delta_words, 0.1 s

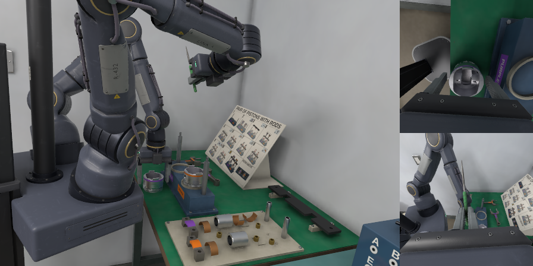R -9 68 831, -46 44 77, 86 0 51, 7. L -126 455 996, 0 100 0, 94 0 35, 91. Base. Camera 484, 3 25 97, 100 -10 0

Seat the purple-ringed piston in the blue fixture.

R right 0 close 7 L right 0 tipaway 0 close 40
